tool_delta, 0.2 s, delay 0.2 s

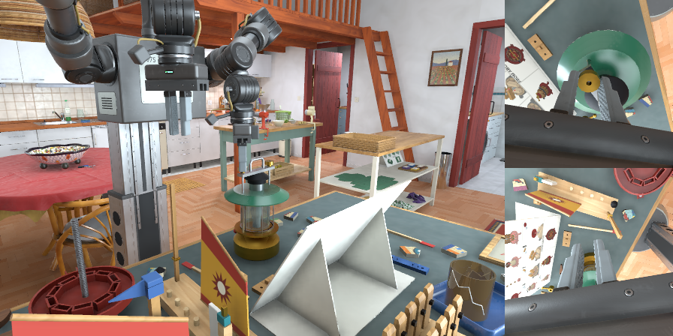R -143 74 620, 0 100 0, -95 0 32, 15. L -28 207 858, 0 100 0, -2 0 100, 27. Base. Camera 490, 0 24 97, 100 0 0

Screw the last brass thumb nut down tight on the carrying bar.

R500500500 L501500500500501499515 B500500500
